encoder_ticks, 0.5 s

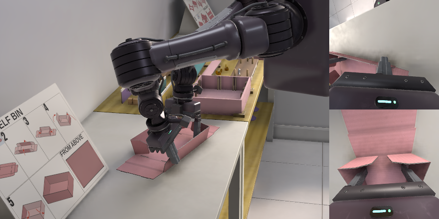R joints 83 26 -114 85 -55 0 60, 483 -84 15, 0 14 -99, -100 0 0, 100. L joints 80 47 -109 106 -54 4 144, 386 120 41, -14 -34 -93, 0 94 -34, 0. Torso joints 752. Base. Camera -361 1352 750, 50 -79 -36, -85 -52 -4
2992,2339,749,3020,1419,2044,2732,100,2953,2587,805,3249,1437,2093,3686,0,752,0,0,2048

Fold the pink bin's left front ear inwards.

2984,2339,744,3014,1427,2040,2726,100,2972,2471,818,3078,1417,2173,3664,1,750,0,0,2048
